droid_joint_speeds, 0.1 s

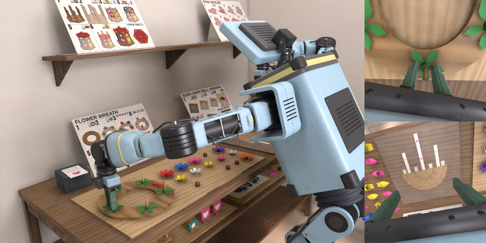R joints 4 121 34 112 119 -86 36, 424 -370 285, 0 0 -100, 0 100 0, 110. L joints 103 79 -89 71 -89 77 -110, 445 646 41, 0 1 -100, -98 21 0, 28. Torso joints 407. Base. Camera -467 1177 600, 68 -69 -26, -72 -69 -6

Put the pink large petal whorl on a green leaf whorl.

[0.01, -0.01, 0.00, 0.00, 0.00, 0.00, 0.00, 0.00, 0.13, 0.07, 0.09, 0.09, -0.05, 0.21, 0.03, 0.74, 0.000, 0.000, 0.000, 0.00]
